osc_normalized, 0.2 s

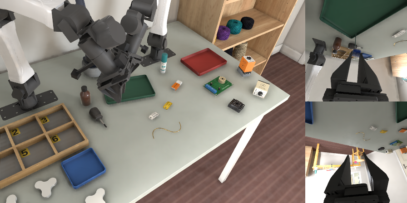R 354 -85 180, 45 42 -79, -69 72 -1, 39. L 216 22 114, 18 -58 -80, 96 28 1, 21. Camera 830 -365 710, -53 47 -71, 59 80 8

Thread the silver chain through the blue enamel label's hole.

[-0.004, -0.118, 0.010, -0.087, 0.079, -0.054, -0.05, -0.109, 0.055, -0.119, 0.126, 0.055, -0.050, 0.71]
